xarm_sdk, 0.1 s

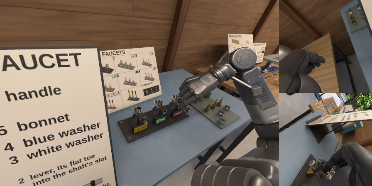R 239 -435 168, 37 11 -92, 11 98 16, 0, tips 15 37 124, 16 59 126, 7 45 63, -10 42 56, -22 42 51. L 340 268 237, 0 0 -100, -100 0 0, 96, tips 15 12 123, 21 -106 124, 4 -106 125, -13 -107 122, -28 -104 102. Base. Head -45 29. Camera 127 -65 441, 55 -61 -57, -69 -71 10
right.set_servo_cartesian([239.1, -435.3, 167.9, 170.3, 20.7, 170.3])
right.set_gripper_position(0)
right.move_thumb(15.2, 37.2, 124.1)
right.move_index(15.7, 58.9, 125.6)
right.move_middle(6.9, 44.7, 62.9)
right.move_ring(-10.4, 42.4, 56.1)
right.move_little(-22.0, 42.0, 51.0)
left.set_servo_cartesian([339.7, 268.2, 237.0, -179.9, -0.1, -89.9])
left.set_gripper_position(850)
left.move_thumb(15.1, 12.0, 123.1)
left.move_index(21.1, -105.7, 124.2)
left.move_middle(4.0, -106.2, 125.3)
left.move_ring(-12.5, -106.9, 121.5)
left.move_little(-28.1, -104.4, 102.2)
base.move(0.0, 0.0, 0.0)
head.move(-44.6, 28.9)

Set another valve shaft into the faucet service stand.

right.set_servo_cartesian([202.8, -477.6, 146.7, 174.8, 21.2, 169.6])
right.set_gripper_position(3)
right.move_thumb(16.1, 50.9, 119.3)
right.move_index(18.3, 43.3, 120.0)
right.move_middle(6.9, 44.8, 62.8)
right.move_ring(-10.6, 42.6, 55.7)
right.move_little(-21.5, 41.6, 51.1)
left.set_servo_cartesian([339.4, 268.2, 237.2, -179.9, -0.1, -89.9])
base.move(0.1, -0.2, 0.0)
head.move(-44.5, 28.9)
